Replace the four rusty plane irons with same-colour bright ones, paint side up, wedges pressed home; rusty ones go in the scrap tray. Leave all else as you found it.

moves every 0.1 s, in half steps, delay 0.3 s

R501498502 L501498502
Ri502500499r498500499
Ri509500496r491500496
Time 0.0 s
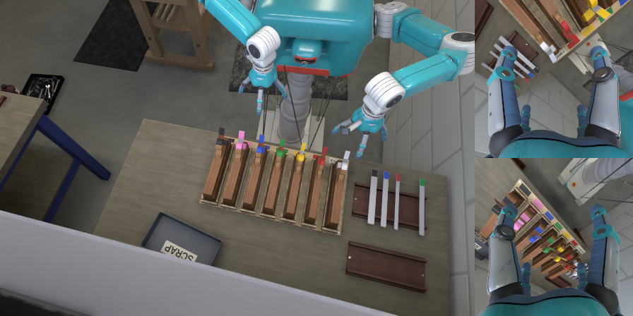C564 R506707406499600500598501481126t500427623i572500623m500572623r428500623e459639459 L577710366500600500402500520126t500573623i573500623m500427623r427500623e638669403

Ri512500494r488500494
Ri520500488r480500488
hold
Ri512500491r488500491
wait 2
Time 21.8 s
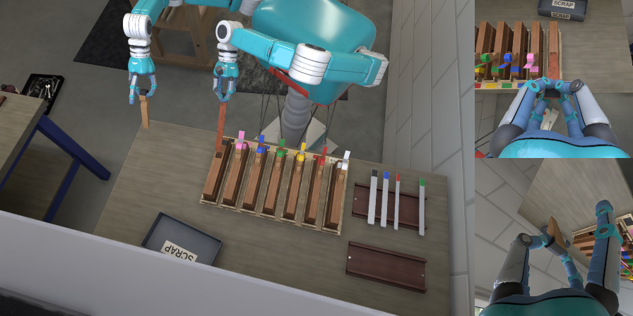C564 R407707411486583446597499474015t500486622i578500621m500514622r425500622e428683508 L473713410482573434418452469000t500506622i507500622m500494622r494500622e539663401

L500480494496500501500
hold
hold
hold
B501500500
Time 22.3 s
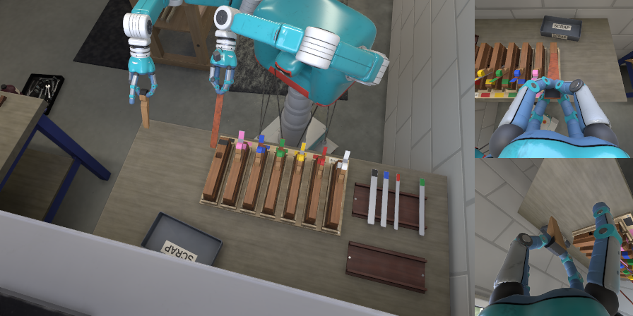C564 R407707411486583446597499474015t500486622i575500622m500514622r425500622e428683508 L472702406481568429419449473000t500506622i507500622m500494622r494500622e542658404

B508500500
B521500499
Lt500471474m500539453r539500454 B535500499
B546500498
B553500497
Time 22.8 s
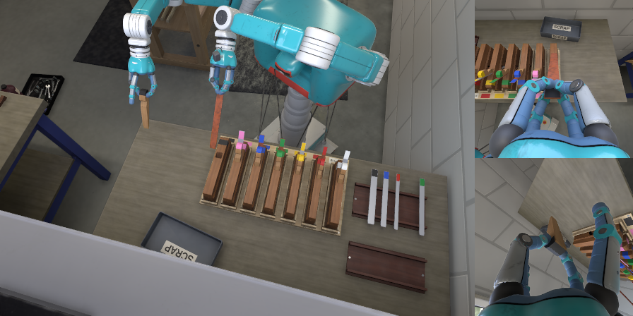C564 R406707411486583446597499474015t500486622i575500622m500514622r425500622e427683507 L471701406481567429419448473000t500506622i507500622m500494622r494500622e541658403

B557500496
B556500497
B549499498
B538499499
B525499502
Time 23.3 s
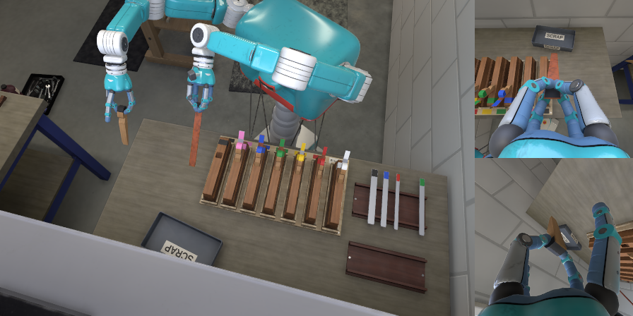C564 R388707393486583446597499474015t500486622i575500622m500514622r425500622e409683491 L453702388481568429419449473000t500506622i507500622m500494622r494500622e523658385

hold
hold
hold
Lt500472475
hold
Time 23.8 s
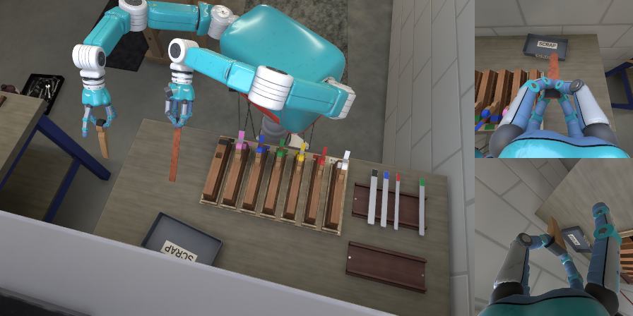C564 R375707382486583446596499473015t500486622i575500622m500514622r425500622e397683480 L440702377480568429418449474000t500506622i507500622m500494622r494500622e510658374

hold
hold
hold
hold
hold
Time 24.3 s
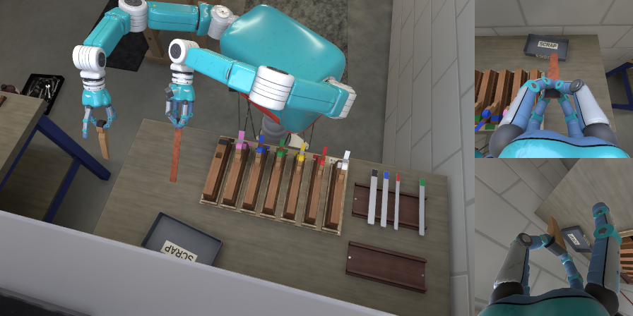C564 R375707382486583446596499474015t500486622i575500622m500514622r425500622e397683479 L440702377481568429418449473000t500506622i507500622m500494622r494500622e510658373

L498502490503502501500
L495506474505504502500
L488516445510506503500
L481526424517508505500
L475532409519512506500
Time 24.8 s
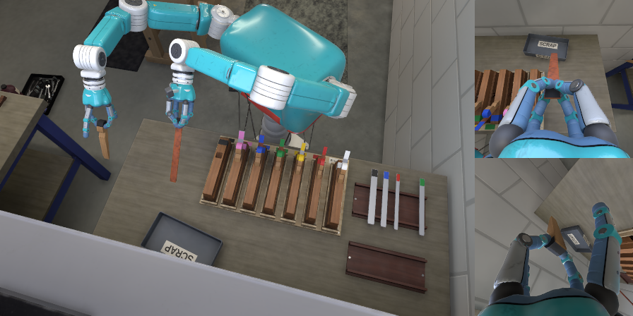C564 R375707382486583446596499474015t500486622i575500622m500514622r425500622e397683479 L440702376480568430418449473000t500506622i507500622m500494622r494500622e510658373

Rm500460458 L475534403522512507500
L476534400522512507500
L473534399522512507500
L473534399522514507500t500472476i461500453m500539452
L474534401522512507500
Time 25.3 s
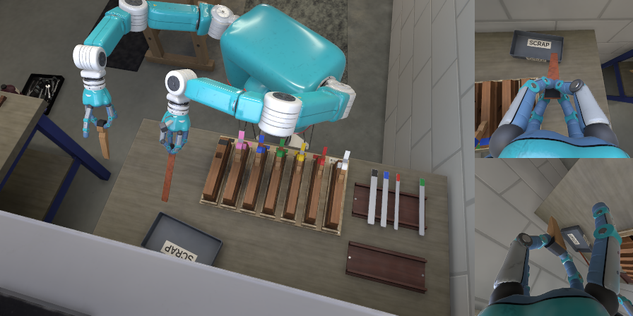C564 R375707382486583446596499474015t500486622i575500622m500514622r425500622e397683479 L434710356472577443418450472000t500506622i507500622m500494622r494500622e515665355

L476532406520512508500
L478528417517510506500
L486520439512508504500
L491510465508506504500
L496502484
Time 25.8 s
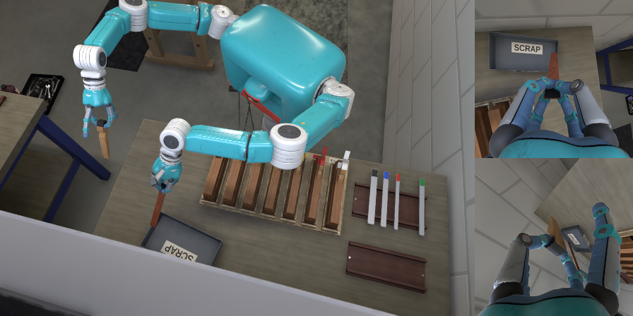C564 R375707382486583446596499474015t500486622i575500622m500514622r425500622e397683479 L425721327461586466418451471000t500506622i507500622m500494622r494500622e518682340

hold
hold
hold
L503510501
L503524501
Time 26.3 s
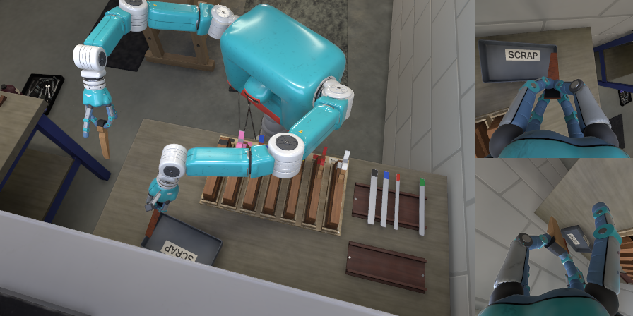C564 R375707382486583446596499474015t500486622i575500622m500514622r425500622e397683479 L423724319459587472418451471000t500506622i507500622m500494622r494500622e518685339

L504542500
L506550500
L517554494
L531552484
L545546473
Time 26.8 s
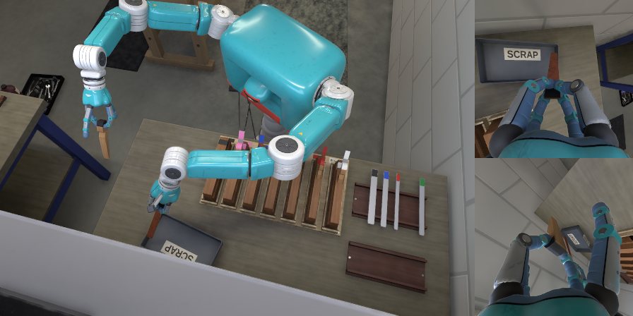C564 R375707382486583446596499474015t500486622i575500622m500514622r425500622e397683479 L423731319459587472417451471000t500506622i507500622m500494622r494500622e519688336

L555540465t500473477m500540451r539500453
L558540461
L556542462e547512472
L548548463e541512478
L538548465e530520483
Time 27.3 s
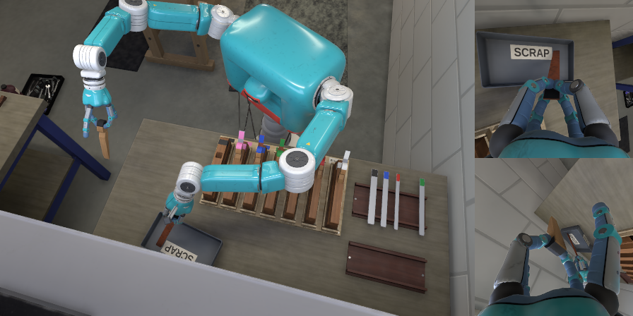C564 R375707382486583446596499474015t500486622i575500622m500514622r425500622e397683479 L434744313458586472418451471000t500506621i507500622m500494622r494500622e530693328

L528550466
L522550466
L520550467
L519550470
L519550470
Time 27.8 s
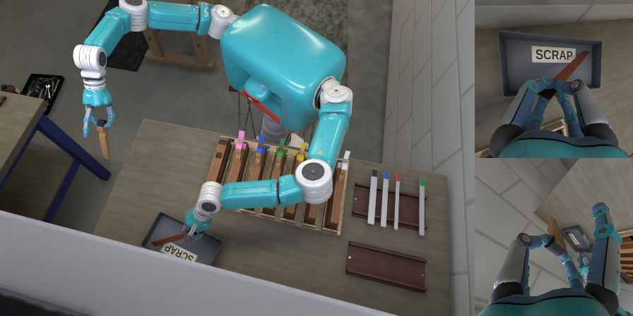C564 R375707382486583446596499474015t500486622i575500622m500514622r425500622e397683479 L443757304458586472418451471000t500506622i506500622m500494622r494500622e537697324

L517548470
L514538476
L511526483
L506512493
L504504499
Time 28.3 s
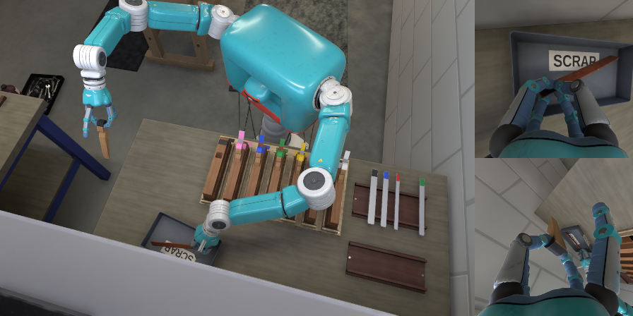C564 R375707382486583446596499474015t500486622i575500622m500514622r425500622e397683479 L448771295458586472418451471000t500506622i506500622m500494622r494500622e540705322

hold
hold
Lt500479485i466500467m500535465r533500468
L503500501t500492496i486500492m500515491r514500492
L503498501t500501500i501500500m500499500r499500500
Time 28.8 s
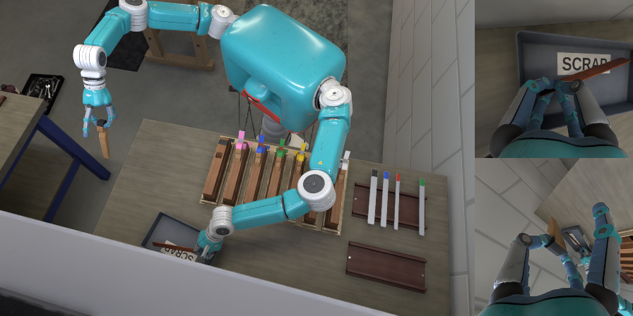C564 R375707382486583446596499473015t500486622i575500622m500514622r425500622e397683479 L449775292458586472418450471000t500506622i506500622m500494622r494500622e540708321

Lt500502500i502500500m500498500r498500500
L499494503t500503499i503500499m500497499r497500499
Lt500503499i504500499m500497499r497500499
Lt500513500i514500500m500487499r487500500
L503494501t500516501i515500501m500484500r484500500
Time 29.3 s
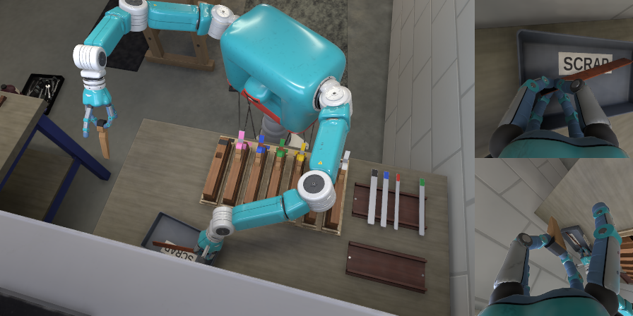C564 R375707382486583446596499473015t500486622i575500622m500514622r425500622e397683479 L449776292458586472418451471005t500509622i509500623m500491623r491500623e540708321

L505484502t500511501i511500501m500488501r488500501
L506472504t500504501m500495501r494500501
L509454507r499500501
L514436510
L517424511
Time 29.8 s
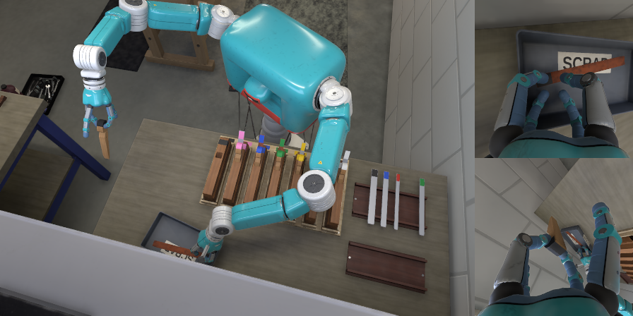C564 R375707382486583446596499473015t500486622i575500622m500514622r425500622e397683479 L450774292458587472418451471032t500523623i522500623m500478623r478500622e540707321

L517414513
L518408515
L520400514e524446506
L520398514
L520398514
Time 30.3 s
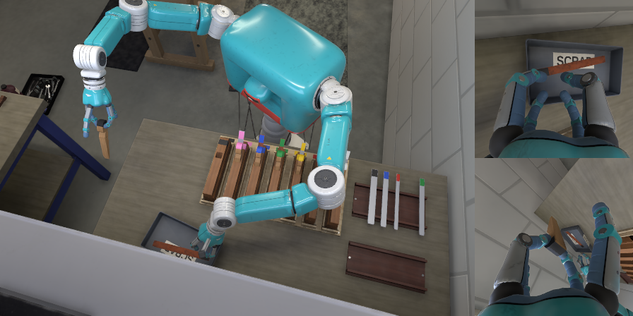C564 R375707382486583446596499473015t500486622i575500622m500514622r425500622e397683479 L453758295458586472418451471033t500523623i523500623m500477623r477500623e546698321

L518406515
L517416511
L512440508
L508460505
L506480504
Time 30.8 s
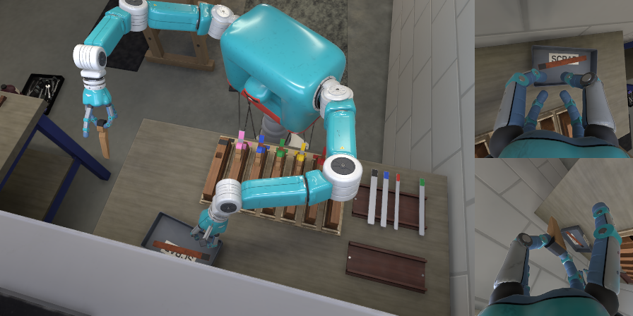C564 R375707382486583446596499473015t500486622i575500622m500514622r425500622e397683479 L458730298458586472418451472033t500523623i523500623m500477623r477500623e553684323

L503492501
hold
hold
B500500501
B499500505
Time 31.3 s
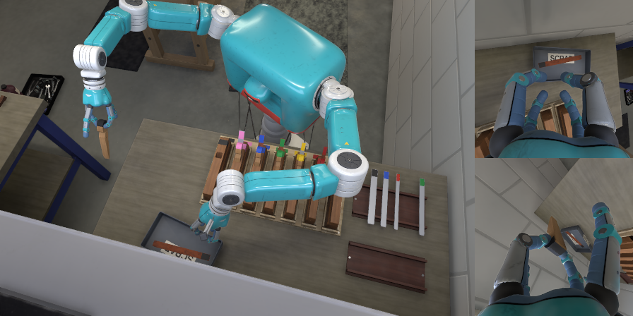C564 R375707382486583446596499473015t500486622i575500622m500514622r425500622e397683479 L460723299459587472418451471033t500523623i523500623m500477623r477500623e554682324

B498500514
B496500526
R504494500 L505496502 B494501536
B492502544
R502496499 L503496501 B491503551
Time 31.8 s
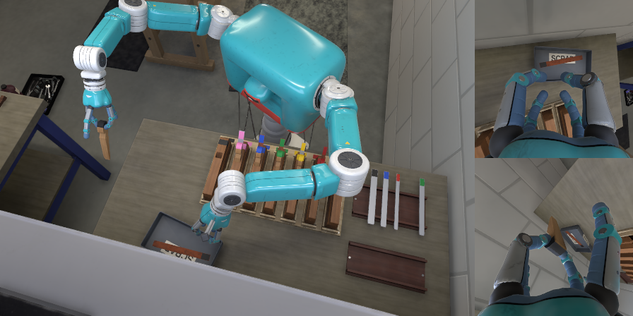C564 R376707380487583446597499475015t500486622i575500622m500514622r425500622e397683478 L462723299459587471418451470033t500523623i523500623m500477623r477500623e556682325

B490505560
R504498499 L504498499 B489507567
B488509576
B487510585
R502498499 L503496501 B487512592
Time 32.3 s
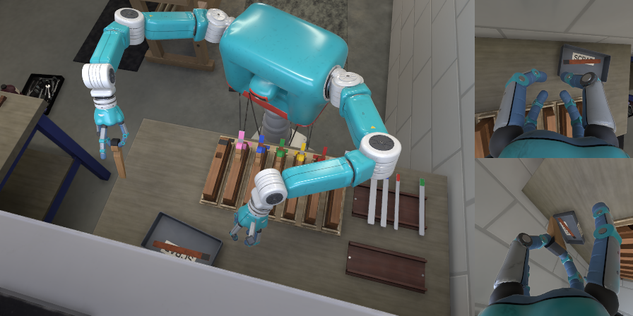C564 R392707362496583444600499491015t500486622i575500622m500514622r425500622e396683461 L490723295464586465424451457033t500523623i523500623m500477623r477500623e578682336

L504498499 B486515596
B485517597
R500496500 B484520597
B484523597
L500498500500498500500 B484525597
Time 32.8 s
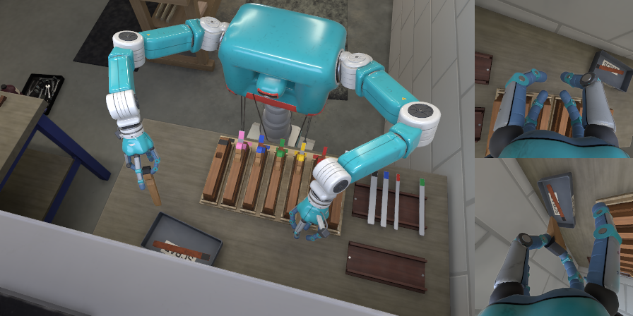C564 R425707335511583445598499519015t500486622i575500622m500514622r425500622e402683429 L538723298475586456439451438033t500523623i523500623m500477623r477500623e613682365

B485528593
B487531588
B490533580
B493535573
R498498501 B496537563
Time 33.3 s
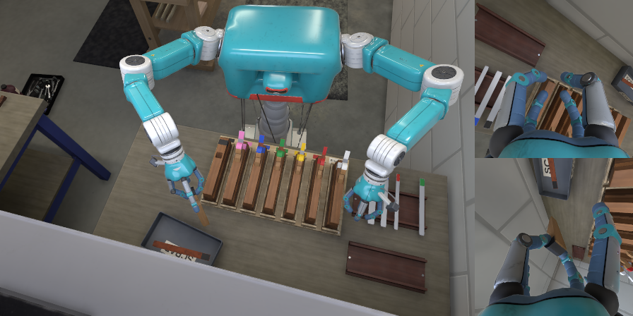C564 R456707321523583449591499541015t500486622i575500622m500514622r425500622e411683409 L574723311486587452455451425033t500523623i523500623m500477623r477500623e630682390

B498539550
L497498499 B501540535
R497498503 L496496500500502500500 B502541524
B493542516
B477543524
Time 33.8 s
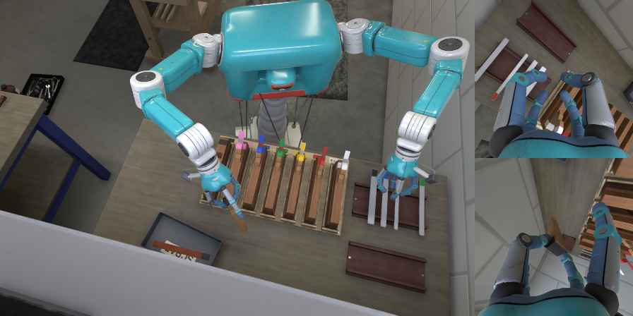C564 R481707315532583454583499556015t500486622i575500622m500514621r425500622e421683394 L599723325495586450469451419033t500523623i523500623m500477623r477500623e641682413

B462539555
L508488521 B456538569
R507490508 B458539567
Rt500530477m500460457 B466540562
B480540552
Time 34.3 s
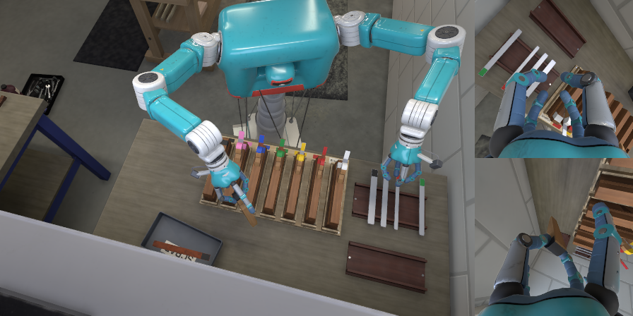C564 R488708322535583457579499561015t500486622i575500622m500514621r424500622e423682398 L605723339498587450473452417033t500523623i523500623m500477623r477500623e643682431

hold
R497498499 L499496498
R506500500 L508500497
L494500496
R484494504
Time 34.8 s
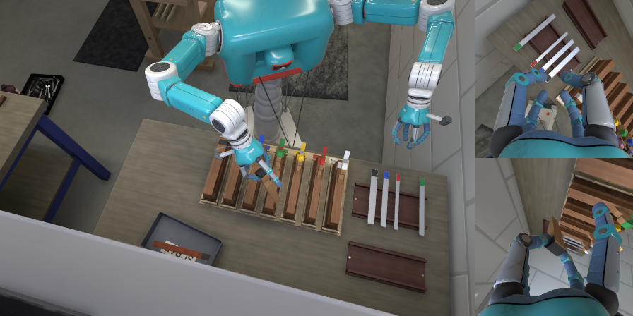C564 R506707334540583461571499571015t500485622i575500622m500513621r424500622e433683401 L620723367504586450484451414033t500523623i523500623m500477623r477500623e646682461

hold
hold
R504498500
hold
L500496504500500500500
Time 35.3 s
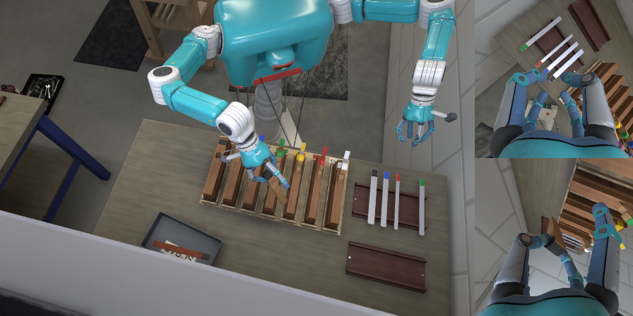C564 R508707334540583461570499571015t500485622i575500622m500513621r424500622e434683400 L622723367504586450485451414033t500523623i523500623m500477623r477500623e646682461

L500492504497502499500 B500500499
R498498501 L493484505497506497500
R500498504 L483484513493512494500
R490496502500502500500 L459498522488522492500
R490498502 L455526523484528487500
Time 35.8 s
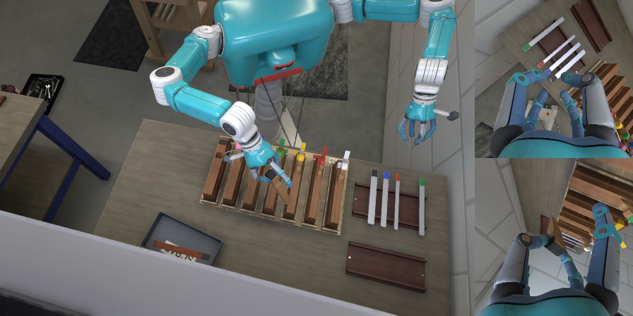C564 R510707333541583462569499572015t500485622i575500622m500513621r424500622e435683399 L623723368505586450485451414033t500523623i523500623m500477623r477500623e646682463

R497496503 L475558520482530485500
R506496504 L494582513482530485500
R507498502 L501592508482530485500
R504498499 L498590507482532485500
L497590510482532485500e520542514
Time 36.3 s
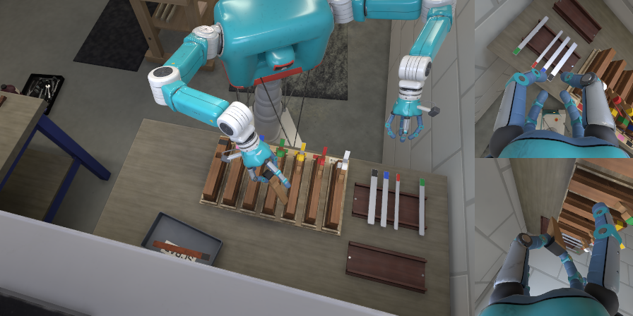C564 R508707334540583462570499572015t500485622i575500622m500513621r424500622e434683399 L615730372501578438461443428033t500523623i523500623m500477623r477500623e652687469

R501494504 L499590509482530485500
L498592507482532485500
L496588506482532485500
L498582505482528485500
L498564505485522488500
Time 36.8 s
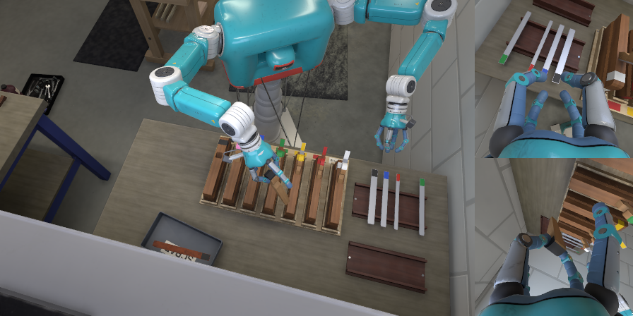C564 R509707334540583462570499572015t500485622i575500622m500513621r424500622e435683399 L615755373491568427435440453033t500523623i523500623m500477623r477500623e657700471

L498542505491516493500
L499520503494510496500
L500508500
L501504502
hold
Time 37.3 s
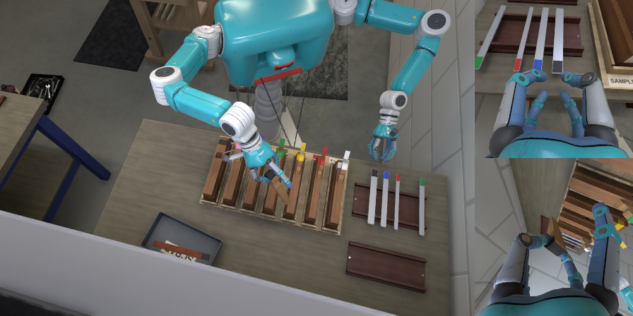C564 R510707333540583462570499572015t500485622i575500622m500513621r424500622e435683399 L614772374481560422422442475033t500523623i523500623m500477623r477500623e659711473

hold
hold
L495500493500502500500
L489506483
L483510472499502498500e484506469
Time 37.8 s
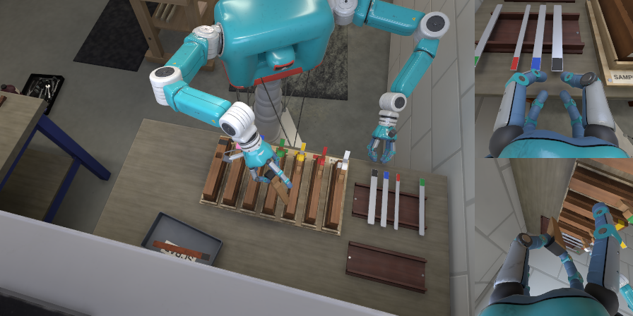C564 R510707333540583462570499572015t500485622i575500622m500513621r424500622e435683399 L614774374480559422421443477033t500523623i523500623m500477623r477500623e659713473

L483510466e481506465
L486504462498502501500
L489498464
L491496469500500500500
L493496475
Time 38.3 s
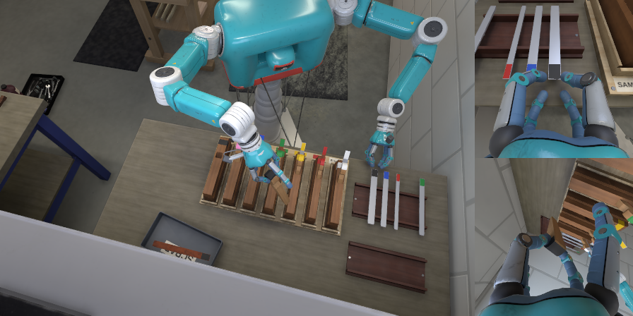C564 R509707333540583462570499572015t500485622i575500622m500513621r424500622e435683399 L611776368480559422421443478033t500523623i523500623m500477623r477500623e656714467

L495496487
hold
hold
L497498499496500501500t500495500i496500500m500504500r505500500
L498500494492500503500t500488500i488500500m500512500r512500500
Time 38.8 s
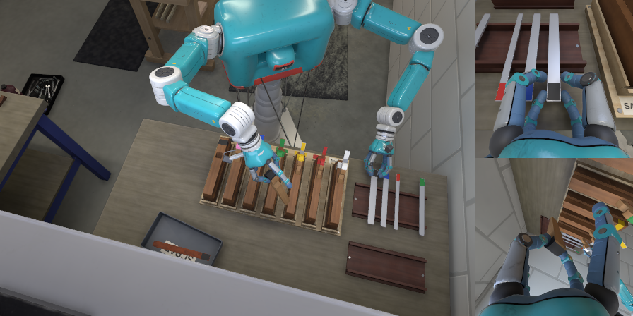C564 R509707333540583462570499572015t500485622i575500622m500513621r424500622e435683399 L609776360479559422421443478033t500523623i523500623m500477623r477500623e652714460

L497502497488500502500t500488500m500512500r512500500
L498502501488500502500t500493500i490500500
L499500503488500502500t500494495i490500493m500511493r511500493
L501498502490500502500t500485488i477500482m500524481r524500481e504544518
L501494504492500503500t500483486i475500478m500526477r526500477
